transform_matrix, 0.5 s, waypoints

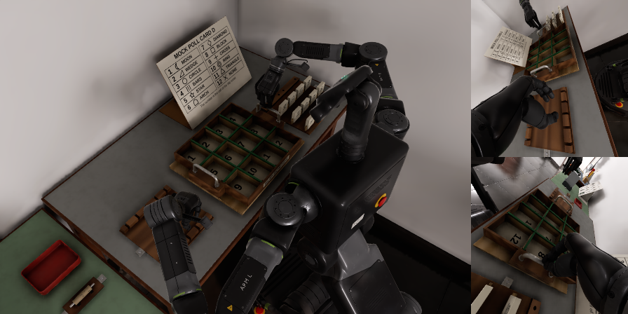R 489 -201 124, 0 0 -100, -20 98 0, 0, tips 13 42 125, 23 48 125, 6 51 125, -10 40 62, -21 40 56. L 256 347 165, 0 0 -100, -54 84 0, 30, tips 15 -25 124, 24 -70 125, 7 -69 125, -10 -41 66, -22 -39 60. Base. Camera -261 634 1150, 48 -42 -77, -66 -75 1
right matrix: -0.980 -0.198 -0.002 0.489 -0.198 0.980 0.000 -0.201 0.002 0.000 -1.000 0.124; gripper: 0.000; thumb: 0.013 0.042 0.125; index: 0.023 0.048 0.125; middle: 0.006 0.051 0.125; ring: -0.010 0.040 0.062; little: -0.021 0.040 0.056
left matrix: -0.841 -0.541 0.004 0.256 -0.541 0.841 -0.001 0.347 -0.003 -0.003 -1.000 0.165; gripper: 0.030; thumb: 0.015 -0.025 0.124; index: 0.024 -0.070 0.125; middle: 0.007 -0.069 0.125; ring: -0.010 -0.041 0.066; little: -0.022 -0.039 0.060
base: 0.000 0.000 0.000

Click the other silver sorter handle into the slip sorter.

right matrix: -0.980 -0.198 -0.002 0.488 -0.198 0.980 0.000 -0.201 0.002 0.000 -1.000 0.113; thumb: 0.016 0.050 0.122; index: 0.023 0.045 0.124; middle: 0.006 0.049 0.124; ring: -0.010 0.041 0.062; little: -0.020 0.040 0.056
left matrix: -0.844 -0.537 0.003 0.256 -0.537 0.844 0.001 0.347 -0.003 -0.001 -1.000 0.165; thumb: 0.015 -0.024 0.124; middle: 0.006 -0.069 0.125; ring: -0.010 -0.040 0.065; little: -0.021 -0.039 0.060
